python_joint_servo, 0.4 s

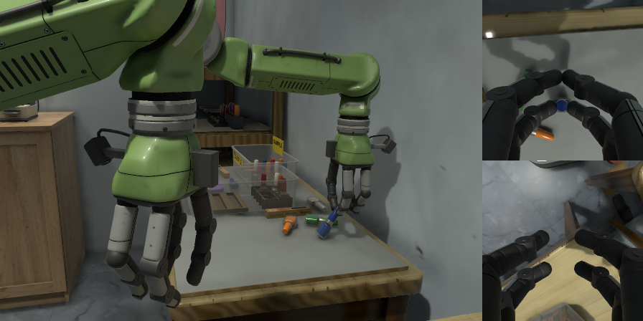R joints -24 -39 83 64 127 138 71, 389 -58 134, -1 0 -100, 17 99 0, 24, tips 18 -20 147, 18 20 147, -18 20 146, -18 -20 146. L joints 19 20 56 9 32 -102 124, 584 371 74, 0 0 -100, 36 -93 0, 0, tips 18 6 147, 18 -8 146, -18 -13 147, -18 12 147. Torso joints 699. Base. Camera 533 -370 337, -21 95 -23, 97 22 1
right.servo_j([-0.423, -0.684, 1.451, 1.115, 2.225, 2.413, 1.244])
right.gripper.move(0.024)
right.move_thumb(0.018, -0.020, 0.147)
right.move_index(0.018, 0.020, 0.147)
right.move_middle(-0.018, 0.020, 0.146)
right.move_ring(-0.018, -0.020, 0.146)
left.servo_j([0.330, 0.354, 0.972, 0.157, 0.554, -1.786, 2.167])
left.gripper.move(0.000)
left.move_thumb(0.018, 0.006, 0.147)
left.move_index(0.018, -0.008, 0.146)
left.move_middle(-0.018, -0.013, 0.147)
left.move_ring(-0.018, 0.012, 0.147)
torso.move(0.699)
base.move(0.000, 0.000, 0.000)

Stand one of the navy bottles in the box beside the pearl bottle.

right.servo_j([-0.423, -0.685, 1.451, 1.117, 2.225, 2.413, 1.244])
left.servo_j([0.329, 0.328, 1.045, 0.147, 0.578, -1.837, 2.191])
left.move_thumb(0.018, 0.000, 0.144)
left.move_index(0.018, 0.001, 0.142)
left.move_middle(-0.018, -0.002, 0.143)
left.move_ring(-0.018, 0.001, 0.143)
